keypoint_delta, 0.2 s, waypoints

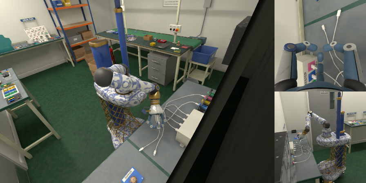R 80 662 442, 4 70 -71, -7 71 70, 17, tips 0 -18 131, 14 8 130, -14 8 130. Base. Camera 759, -4 63 78, 100 7 0

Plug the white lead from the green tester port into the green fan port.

R496499485466500499476510514t500497502i505502503m496502503 B500500500
